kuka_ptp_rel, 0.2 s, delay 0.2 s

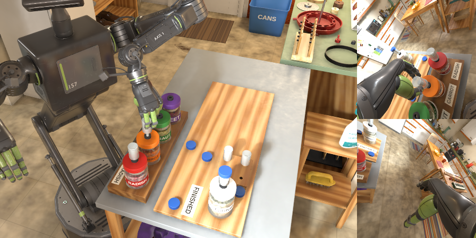R joints 53 83 -12 128 87 -98 39, 359 -352 281, 0 0 -100, 100 0 0, 96, tips 15 -12 123, 21 106 124, 4 106 125, -13 107 122, -28 104 102. L joints 122 31 -104 125 77 -74 86, 408 52 208, -1 3 -100, -98 18 1, 25, tips 15 -25 124, 24 -64 125, 6 -65 125, -10 -43 56, -22 -42 51. Torso joints 376. Base. Camera 1112 -414 991, -56 48 -68, 65 76 0

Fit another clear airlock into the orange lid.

L: GRIP(34.9)
L: SET_thumb({thumb_x -0.1, thumb_y 5.2, thumb_z 0.0})
L: SET_index({index_x 0.3, index_y -4.8, index_z -0.1})
L: SET_middle({middle_x 0.0, middle_y -4.7, middle_z -0.1})
